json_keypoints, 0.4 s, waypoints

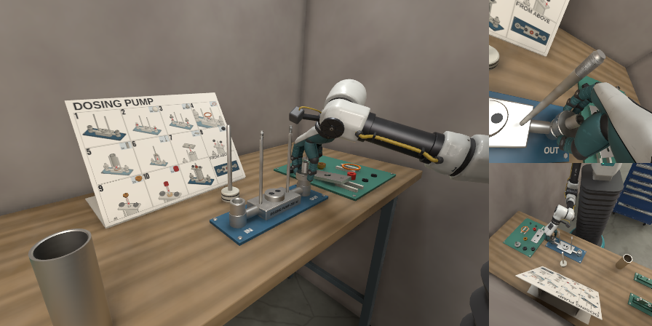R 444 -344 890, 1 0 -100, 71 -71 0, 36, tips 15 21 124, 25 71 125, 7 73 125, -9 41 57, -21 41 52. Base. Camera 305 280 1133, 43 -84 -33, -89 -45 -1
{"arm": {"points": [443.1, -344.5, 1009.8, 424.0, -324.2, 889.8, 463.5, -363.8, 889.9], "thumb": [14.7, 21.0, 124.2], "index": [25.3, 71.0, 125.5], "middle": [6.7, 72.9, 125.3], "ring": [-9.5, 40.5, 57.4], "little": [-21.5, 40.8, 52.0]}, "base": [0.0, 0.0, 0.000]}

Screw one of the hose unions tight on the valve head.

{"arm": {"points": [444.0, -342.7, 1009.8, 442.9, -322.8, 889.7, 444.6, -363.8, 889.9], "thumb": [18.5, 51.5, 114.7], "index": [21.3, 55.0, 121.5], "middle": [5.7, 56.8, 120.3], "ring": [-10.4, 42.5, 55.9], "little": [-21.4, 41.7, 51.0]}, "base": [0.1, 0.0, 0.000]}
